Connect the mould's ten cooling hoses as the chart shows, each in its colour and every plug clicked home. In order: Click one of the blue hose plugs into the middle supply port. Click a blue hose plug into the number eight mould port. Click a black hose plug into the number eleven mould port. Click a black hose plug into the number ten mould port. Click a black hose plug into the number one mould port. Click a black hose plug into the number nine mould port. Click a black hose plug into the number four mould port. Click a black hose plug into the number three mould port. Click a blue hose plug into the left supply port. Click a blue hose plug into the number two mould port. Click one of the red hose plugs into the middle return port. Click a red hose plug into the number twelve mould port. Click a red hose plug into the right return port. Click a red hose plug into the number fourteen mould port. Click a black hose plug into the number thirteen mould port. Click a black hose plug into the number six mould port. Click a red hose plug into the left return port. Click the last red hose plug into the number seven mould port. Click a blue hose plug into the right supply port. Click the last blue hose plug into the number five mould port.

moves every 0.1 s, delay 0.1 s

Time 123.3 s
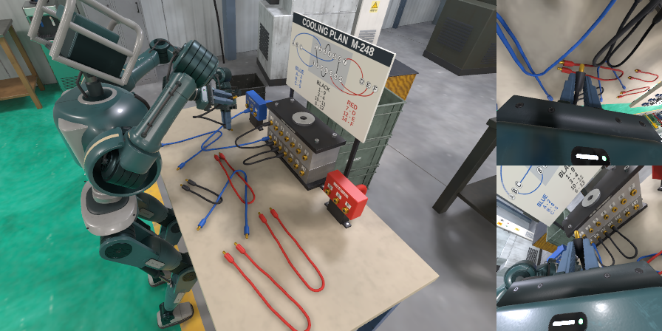C542 R482630480585539535515545412017e467569406 L475674499509591460560463429016e404612550

hold
hold
R503502496499499501500 L501499499501500499500
R508505490498498502500 L503498497503500498500
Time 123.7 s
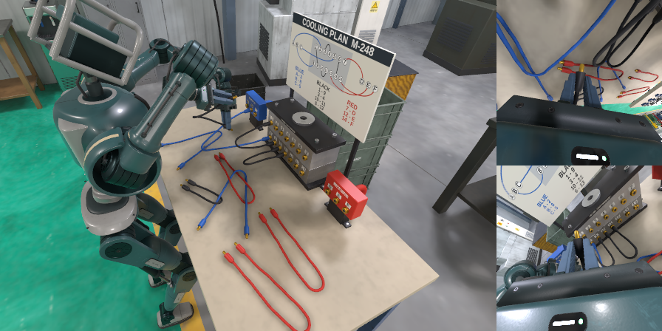C542 R482630479585540535515545412017e467569405 L475674499509591460560463429016e404612550

R514510481497497503500 L507497495506501496500
R519514473496495504500 L509496493508501495500
R524517467495494505500e520505456 L511495491510501493500
R527519464494493506500e519508449 L513494490512501492500
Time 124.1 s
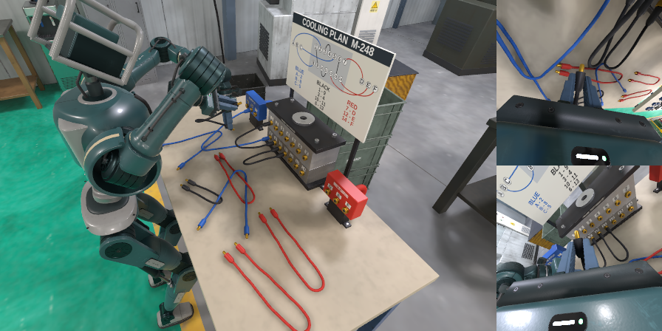C542 R487634472581544537518542411017e472570396 L478673497513593467557465426016e406609549

R528520463493492507500e517512443 L514493488514501491500
R529522462491491508500e514516439 L517492484515501490500
R529524462490490509500 L520491480517502489500
R529526463490489510500e510532436 L523490477519502487500
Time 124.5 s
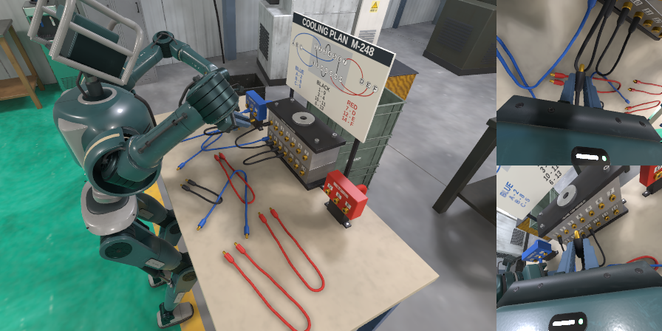C542 R500644454570558542526534409017e480577366 L485670491527596488552476418016e415600540

R528527463489487511500e509544437 L524490475521502486500
R528526464489487511500e504546445 L525490476521502487500
R529522471490489509500e501539461 L527493481518502488500
R528518479491490506500e500525479 L529498488514502490500
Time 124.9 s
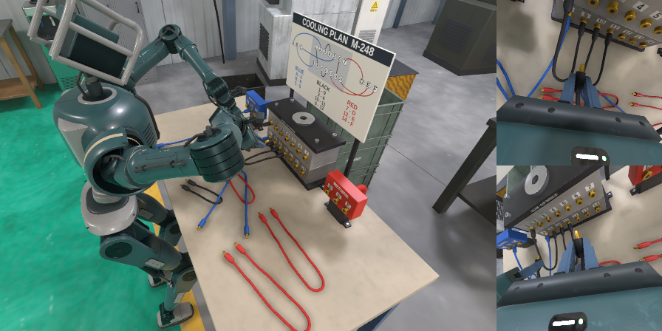C542 R512655439552574543537525411017e483595343 L496665480544588516546493412016e428591523

R528512491492493504500e503511496 L531506498509502493500
R527507501495496501500e506502509 L533512507505501497500
R524504508497498500500 L532516512
R520504509498500499500 L528517514
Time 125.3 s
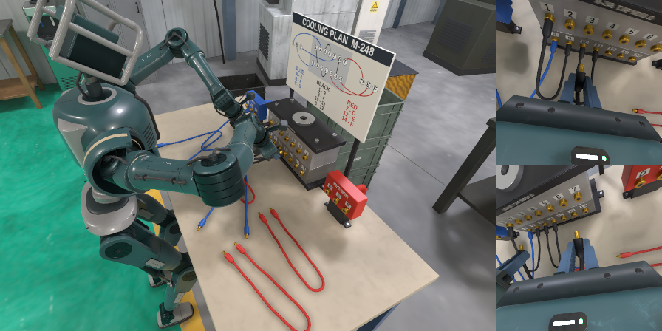C542 R523660435545580540543519412017e484598343 L508668479551582526545500411016e433594515

R516503509499500499500 L523516512
R512504507 L518513510
R508503504 L512510507
R505502502 L507506504
